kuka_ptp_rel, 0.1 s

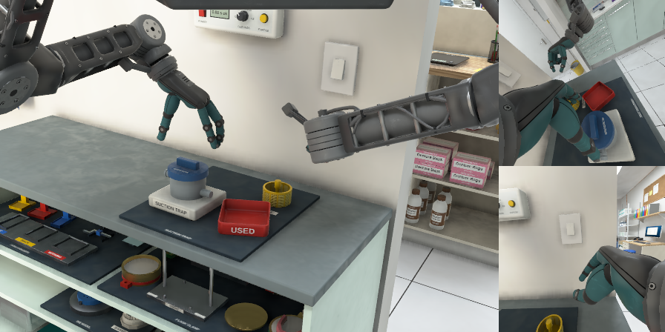R joints -56 19 -30 121 -96 -67 152, 216 -221 1034, 74 0 -67, 34 -86 37, 10, tips 15 29 125, 15 65 126, 6 43 74, -10 40 66. L joints 23 24 -52 100 68 -84 -73, 334 16 1021, -1 1 -100, 57 82 0, 96, tips 15 12 123, 21 -106 124, 4 -106 125, -13 -107 122. Torso joints 613. Base. Camera -750 298 1422, 86 -33 -38, -34 -94 4

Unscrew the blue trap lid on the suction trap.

R: GRIP(10.4)
L: PTP_REL {A1 -0.40, A2 0.02, A3 -0.23, A4 -0.87, A5 -0.24, A6 0.73, A7 -0.90}
